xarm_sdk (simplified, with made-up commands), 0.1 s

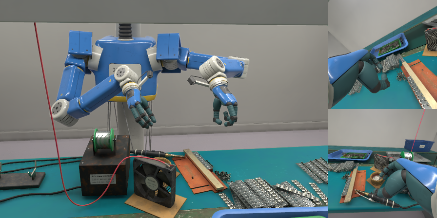R 542 131 131, 28 59 -75, 95 -28 13, 42, tips 15 18 124, 21 75 125, 4 75 125. L 616 369 144, 28 -7 -96, -87 -44 -22, 8, tips 17 -31 106, 18 -64 108, 6 -44 74. Base. Camera 1410 141 503, -94 4 -35, 4 100 2
right.set_servo_cartesian([542.2, 131.2, 131.4, 170.1, -40.1, 79.8])
right.set_gripper_position(371)
right.move_thumb(14.8, 18.4, 124.5)
right.move_index(21.1, 75.4, 125.0)
right.move_middle(4.2, 75.1, 124.9)
left.set_servo_cartesian([616.5, 369.0, 144.3, -167.2, -10.7, -65.4])
left.set_gripper_position(70)
left.move_thumb(17.4, -30.7, 106.5)
left.move_index(17.7, -63.5, 107.5)
left.move_middle(6.2, -43.8, 74.3)
base.move(0.0, 0.0, 0.0)

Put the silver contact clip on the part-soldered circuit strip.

right.set_servo_cartesian([544.7, 134.1, 102.5, 169.2, -38.1, 77.8])
right.set_gripper_position(373)
right.move_thumb(14.7, 18.1, 124.5)
right.move_index(21.0, 75.6, 125.0)
right.move_middle(4.2, 75.3, 125.0)
left.set_servo_cartesian([640.3, 353.1, 110.0, -169.6, -4.4, -72.6])
left.set_gripper_position(73)
left.move_thumb(17.4, -30.6, 106.5)
left.move_index(17.1, -63.7, 107.6)
left.move_middle(6.1, -44.0, 74.1)
base.move(0.2, 0.0, 0.0)
